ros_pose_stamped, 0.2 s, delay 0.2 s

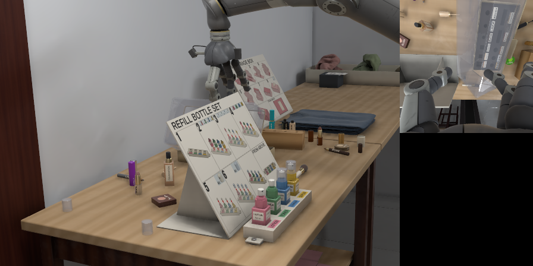R 711 89 236, 0 -3 -100, 0 -100 3, 73, tips 0 -45 176, 30 122 159, 0 52 178, -30 123 159. Base. Camera -18 1629 543, 45 -86 -24, -89 -46 -3
pose: {position: {x: 0.7110, y: 0.0887, z: 0.2362}, orientation: {x: 1.000, y: 0.000, z: 0.000, w: 0.015}}
gripper: {position: 0.0731}
thumb: {thumb_x: 0.0000, thumb_y: -0.0449, thumb_z: 0.1758}
index: {index_x: 0.0303, index_y: 0.1224, index_z: 0.1591}
middle: {middle_x: 0.0000, middle_y: 0.0515, middle_z: 0.1782}
ring: {ring_x: -0.0303, ring_y: 0.1225, ring_z: 0.1587}
base: {forward: 0.0000, left: 0.0000, turn_left: 0.000}

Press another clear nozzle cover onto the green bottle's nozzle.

pose: {position: {x: 0.7115, y: 0.0764, z: 0.2388}, orientation: {x: 1.000, y: 0.001, z: 0.000, w: 0.018}}
gripper: {position: 0.0704}
thumb: {thumb_x: 0.0000, thumb_y: -0.0475, thumb_z: 0.1758}
index: {index_x: 0.0303, index_y: 0.1230, index_z: 0.1576}
middle: {middle_x: 0.0000, middle_y: 0.0471, middle_z: 0.1781}
ring: {ring_x: -0.0303, ring_y: 0.1228, ring_z: 0.1587}
